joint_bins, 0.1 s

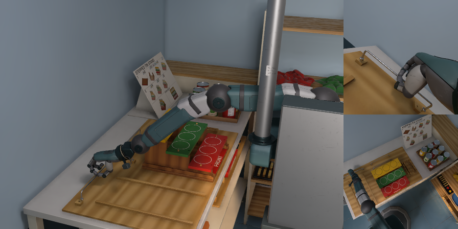R joints -99 85 48 -11 5, -87 797 68, -11 35 -93, -8 93 36, 0, tips 18 37 106, 19 51 108, 6 44 68. Torso joints 805. Base. Camera -1320 55 969, 86 30 -41, 33 -94 1

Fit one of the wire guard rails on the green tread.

127 115 153 114 130 0 128 128 128 128 128 128 128 128 128 128 128 128 128
